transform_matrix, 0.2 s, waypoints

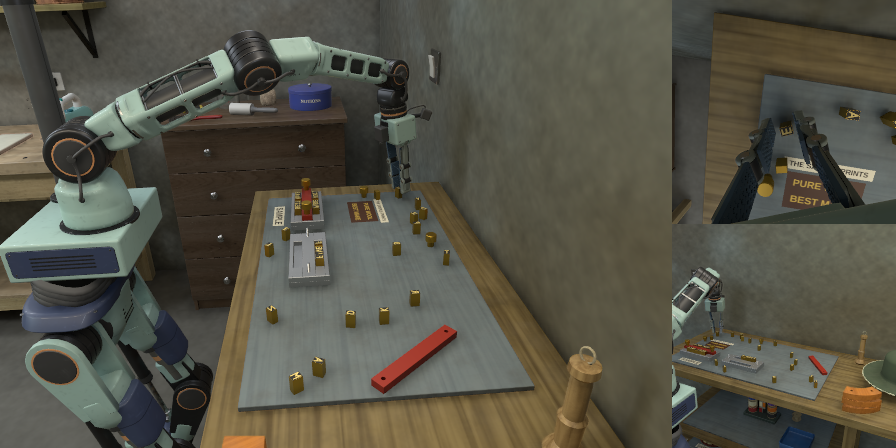R 692 248 48, 12 6 -99, 40 -91 0, 28. Base. Camera 460 -929 517, 5 90 -44, 100 -7 -3
matrix: 0.906 0.403 0.125 0.692 0.400 -0.915 0.056 0.248 0.137 -0.001 -0.991 0.048; gripper: 0.028
base: 0.000 0.000 0.000

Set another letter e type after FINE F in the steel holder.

matrix: 0.906 0.403 0.125 0.691 0.400 -0.915 0.056 0.248 0.137 -0.001 -0.991 0.048; gripper: 0.009
